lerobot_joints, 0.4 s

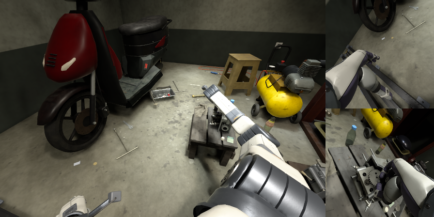R joints 8 62 12 65 14 -91 86, 353 -807 339, 0 -9 -100, -44 -90 8, 6, tips 16 31 106, 18 61 108, 7 45 65, -9 42 58, -22 41 53. L joints 2 -6 -42 131 -28 -105 27, 382 11 347, 0 0 -100, -100 0 0, 96, tips 15 12 123, 21 -106 124, 4 -106 125, -13 -107 122, -28 -104 102. Torso joints 160. Base. Camera 113 -61 887, 58 -56 -59, -69 -72 0
{"right_j1.pos": 8.0, "right_j2.pos": 61.7, "right_j3.pos": 12.1, "right_j4.pos": 64.8, "right_j5.pos": 14.2, "right_j6.pos": -91.1, "right_j7.pos": 86.5, "right_grip.pos": 6, "right_thumb_x.pos": 16.5, "right_thumb_y.pos": 31.5, "right_thumb_z.pos": 106.3, "right_index_x.pos": 18.0, "right_index_y.pos": 60.6, "right_index_z.pos": 107.6, "right_middle_x.pos": 6.7, "right_middle_y.pos": 44.7, "right_middle_z.pos": 65.1, "right_ring_x.pos": -9.3, "right_ring_y.pos": 42.4, "right_ring_z.pos": 58.1, "right_little_x.pos": -22.0, "right_little_y.pos": 41.3, "right_little_z.pos": 52.6, "left_j1.pos": 2.0, "left_j2.pos": -5.7, "left_j3.pos": -42.4, "left_j4.pos": 131.0, "left_j5.pos": -27.5, "left_j6.pos": -104.9, "left_j7.pos": 27.2, "left_grip.pos": 100, "left_thumb_x.pos": 15.1, "left_thumb_y.pos": 12.0, "left_thumb_z.pos": 123.1, "left_index_x.pos": 21.1, "left_index_y.pos": -105.7, "left_index_z.pos": 124.2, "left_middle_x.pos": 4.0, "left_middle_y.pos": -106.2, "left_middle_z.pos": 125.3, "left_ring_x.pos": -12.6, "left_ring_y.pos": -106.9, "left_ring_z.pos": 121.5, "left_little_x.pos": -28.2, "left_little_y.pos": -104.4, "left_little_z.pos": 102.2, "t1.pos": 160.3, "forward.pos": 0.0, "left.pos": 0.0, "turn_left.pos": 0.0}

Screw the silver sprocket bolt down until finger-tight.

{"right_j1.pos": 8.0, "right_j2.pos": 61.8, "right_j3.pos": 12.2, "right_j4.pos": 64.9, "right_j5.pos": 14.3, "right_j6.pos": -91.3, "right_j7.pos": 86.4, "right_grip.pos": 5, "right_thumb_x.pos": 16.8, "right_thumb_y.pos": 32.7, "right_thumb_z.pos": 106.3, "right_index_x.pos": 17.8, "right_index_y.pos": 60.9, "right_index_z.pos": 107.5, "right_middle_x.pos": 6.7, "right_middle_y.pos": 44.1, "right_middle_z.pos": 72.1, "right_ring_x.pos": -10.4, "right_ring_y.pos": 41.5, "right_ring_z.pos": 60.6, "right_little_x.pos": -21.0, "right_little_y.pos": 39.4, "right_little_z.pos": 57.7, "left_j1.pos": 2.0, "left_j2.pos": -5.7, "left_j3.pos": -42.4, "left_j4.pos": 131.0, "left_j5.pos": -27.5, "left_j6.pos": -104.9, "left_j7.pos": 27.2, "left_grip.pos": 100, "left_thumb_x.pos": 15.1, "left_thumb_y.pos": 12.0, "left_thumb_z.pos": 123.1, "left_index_x.pos": 21.1, "left_index_y.pos": -105.7, "left_index_z.pos": 124.2, "left_middle_x.pos": 4.0, "left_middle_y.pos": -106.2, "left_middle_z.pos": 125.3, "left_ring_x.pos": -12.6, "left_ring_y.pos": -106.9, "left_ring_z.pos": 121.5, "left_little_x.pos": -28.2, "left_little_y.pos": -104.4, "left_little_z.pos": 102.2, "t1.pos": 160.3, "forward.pos": 0.0, "left.pos": 0.1, "turn_left.pos": 0.0}
